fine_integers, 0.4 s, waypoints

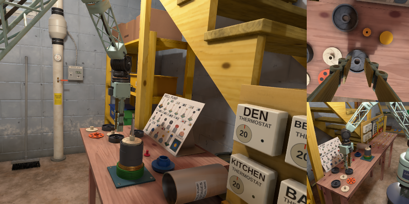R 539 -547 84, 0 0 -100, -100 0 0, 39. Camera -472 -287 386, 90 -41 -15, -40 -91 7
53866,-54734,8354,22194,-22199,14,3917

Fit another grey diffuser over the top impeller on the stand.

53906,-53658,4354,22236,-22244,-3,2016
